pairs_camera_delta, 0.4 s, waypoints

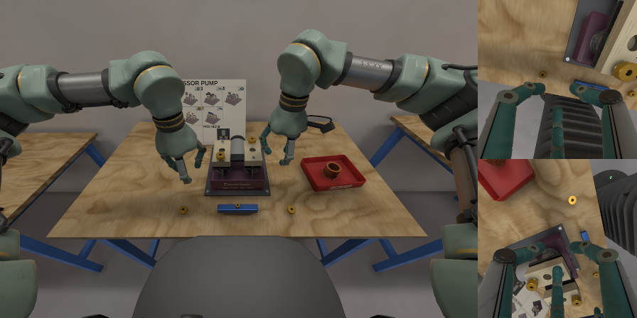R 119 -17 470, -1 69 72, -80 43 -42, 45, tips 0 -30 147, 27 15 146, -27 15 146. L -144 31 452, 1 70 71, 73 -50 48, 45, tips 0 30 146, 26 -15 147, -27 -15 146. Base. Head 0 45. Camera 530, 0 -70 -71

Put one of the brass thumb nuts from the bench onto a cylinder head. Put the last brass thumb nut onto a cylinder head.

R: position x=+47 y=+111 z=+24 rotation rx=-0.6 ry=-25.9 rz=-26.9 grip=+1 thumb thumb_x=+0 thumb_y=+0 thumb_z=+0 index index_x=+0 index_y=+0 index_z=+0 middle middle_x=+0 middle_y=+0 middle_z=+0 | L: position x=-41 y=+100 z=+57 rotation rx=-0.3 ry=-28.4 rz=-28.7 grip=+1 thumb thumb_x=+0 thumb_y=+0 thumb_z=+0 index index_x=+0 index_y=+0 index_z=+0 middle middle_x=+1 middle_y=+1 middle_z=+0 | base forward=+0 left=+0 turn_left=+0.0 | head pan=+0.1 tilt=-0.1
